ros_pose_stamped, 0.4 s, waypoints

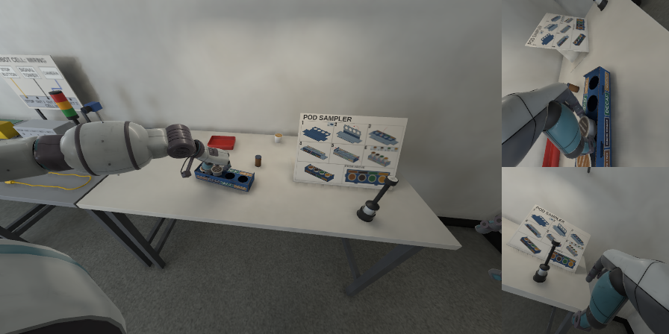R 634 -340 168, 35 17 -92, 91 19 38, 49, tips 22 11 153, 22 105 155, 9 54 93. L 638 452 56, 26 36 -90, -76 65 4, 25, tips 21 -26 153, 22 -89 155, 9 -54 89. Base. Head 30 40. Camera 225 42 545, 66 38 -64, 50 -87 0
right_pose: {position: {x: 0.6336, y: -0.3396, z: 0.1681}, orientation: {x: 0.609, y: 0.768, z: 0.178, w: 0.084}}
right_gripper: {position: 0.0485}
right_thumb: {thumb_x: 0.0216, thumb_y: 0.0107, thumb_z: 0.1533}
right_index: {index_x: 0.0216, index_y: 0.1050, index_z: 0.1550}
right_middle: {middle_x: 0.0089, middle_y: 0.0542, middle_z: 0.0931}
left_pose: {position: {x: 0.6382, y: 0.4519, z: 0.0562}, orientation: {x: -0.405, y: 0.886, z: 0.111, w: 0.196}}
left_gripper: {position: 0.0252}
left_thumb: {thumb_x: 0.0209, thumb_y: -0.0259, thumb_z: 0.1529}
left_index: {index_x: 0.0221, index_y: -0.0886, index_z: 0.1547}
left_middle: {middle_x: 0.0087, middle_y: -0.0542, middle_z: 0.0893}
base: {forward: 0.0000, left: 0.0000, turn_left: 0.000}
head: {pan: 0.522, tilt: 0.698}

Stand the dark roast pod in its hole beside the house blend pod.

right_pose: {position: {x: 0.6338, y: -0.3397, z: 0.1676}, orientation: {x: 0.609, y: 0.768, z: 0.178, w: 0.084}}
right_gripper: {position: 0.0490}
right_thumb: {thumb_x: 0.0216, thumb_y: 0.0108, thumb_z: 0.1533}
right_index: {index_x: 0.0216, index_y: 0.1052, index_z: 0.1550}
right_middle: {middle_x: 0.0089, middle_y: 0.0542, middle_z: 0.0933}
left_pose: {position: {x: 0.6412, y: 0.4490, z: 0.0546}, orientation: {x: -0.405, y: 0.886, z: 0.112, w: 0.194}}
left_gripper: {position: 0.0264}
left_thumb: {thumb_x: 0.0209, thumb_y: -0.0249, thumb_z: 0.1529}
left_index: {index_x: 0.0221, index_y: -0.0903, index_z: 0.1546}
left_middle: {middle_x: 0.0086, middle_y: -0.0543, middle_z: 0.0892}
